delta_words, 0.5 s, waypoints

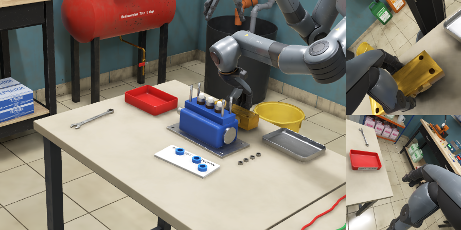R 206 525 1914, 0 100 0, -100 0 3, 96, tips 17 -13 122, 29 106 123, 6 107 125, -18 107 121. L 237 761 1645, -17 98 -14, -73 -22 -65, 50, tips 17 -14 124, 27 -81 125, 6 -81 125, -16 -83 121. Base. Camera 787, 2 43 90, 100 -5 0

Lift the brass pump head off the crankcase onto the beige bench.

R right 2 up 1 tipaway 0 L right 2 down 4 tipaway 0 close 15t503468492i499519497m500512497r500505499 B500500500
